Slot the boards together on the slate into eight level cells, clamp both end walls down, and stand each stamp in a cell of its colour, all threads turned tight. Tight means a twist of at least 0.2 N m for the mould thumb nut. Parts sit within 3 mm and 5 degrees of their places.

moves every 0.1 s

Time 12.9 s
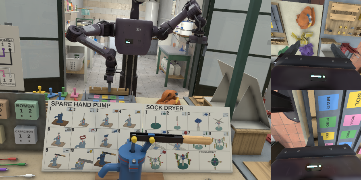C520 R462652645499600499509500400012e399548632 L608567624500600500600500509110e608487700

R501504501
R500503501
R500501501
R500502501500500500500
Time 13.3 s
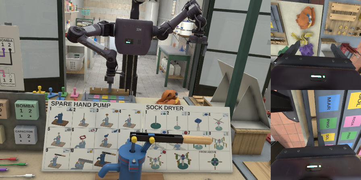C520 R463653645498600499509500400012e400549632 L608567625500600500600500509110e608487700

R499504500500500499500
R499506501
R499506500500500500500
R500503500
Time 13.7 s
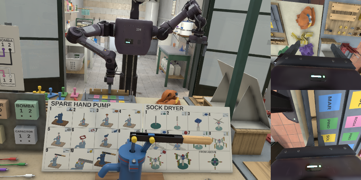C520 R463656645500600500510500400012e399550633 L608567624500600500600500509110e608487700

hold
hold
R499501500499500500515
hold
